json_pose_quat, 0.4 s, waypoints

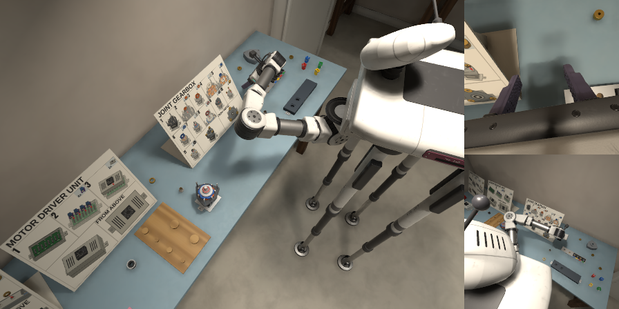R 669 -220 968, 56 -15 -82, -18 -98 5, 65. Base. Camera 371 776 1968, 19 -49 -85, -94 -35 -1
{"arm": {"position": [0.669, -0.220, 0.968], "rotation": [0.053, 0.949, -0.078, 0.299], "gripper": 0.065}, "base": [0.000, 0.000, 0.000]}

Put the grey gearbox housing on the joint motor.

{"arm": {"position": [0.683, -0.378, 0.957], "rotation": [0.121, 0.895, -0.237, 0.358], "gripper": 0.062}}
